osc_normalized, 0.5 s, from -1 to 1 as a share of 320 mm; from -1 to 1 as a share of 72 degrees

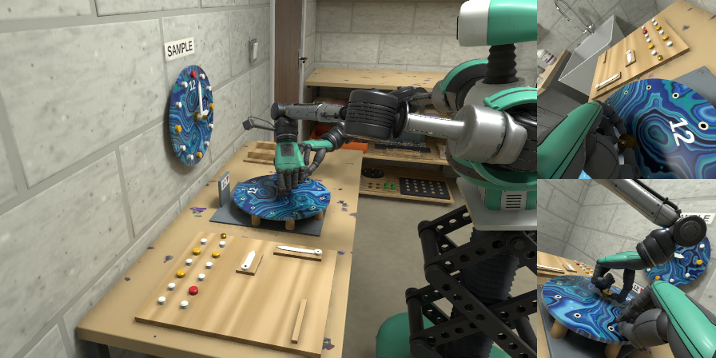R 513 14 58, 24 60 -76, 63 51 59, 0, tips 15 42 124, 22 49 125, 4 49 125, -13 50 122, -29 90 109. L 550 117 44, 0 0 -100, 31 -95 0, 12, tips 18 -27 106, 18 -64 108, 6 -44 73, -10 -40 65, -21 -39 58. Base. Camera 349 1050 528, 23 -88 -42, -97 -25 0

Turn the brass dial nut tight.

[0.000, 0.000, 0.000, 0.000, 0.000, 0.000, 1.00, 0.000, 0.000, 0.000, 0.000, 0.000, 0.000, 0.000, 0.000, 0.000, 0.000, 0.000, 0.000, 0.000, 0.000, 0.000, 0.002, 0.002, 0.001, 0.001, -0.002, -0.800, 1.00, 0.000, -0.006, -0.003, 0.000, 0.007, -0.004, 0.000, 0.000, -0.014, 0.000, 0.000, -0.014, -0.001, 0.000, -0.008, 0.000, 0.000, 0.000]
